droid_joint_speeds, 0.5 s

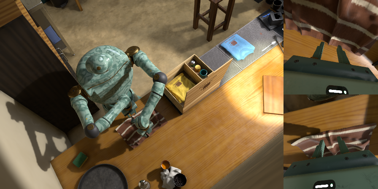R joints 114 13 -103 125 -122 93 -96, 364 -14 57, 11 0 -99, 0 100 0, 42. L joints 117 4 -113 80 -99 84 -121, 544 -9 56, 5 1 -100, -21 98 0, 42. Torso joints 218. Base. Camera 1050 -140 1650, -43 15 -89, 59 79 -15

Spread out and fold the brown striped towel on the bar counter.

[-0.03, 0.01, -0.01, 0.01, -0.01, -0.02, 0.01, 0.64, -0.06, -0.02, 0.04, -0.10, -0.01, 0.08, 1.20, 0.59, 0.000, 0.000, 0.000, 0.000]
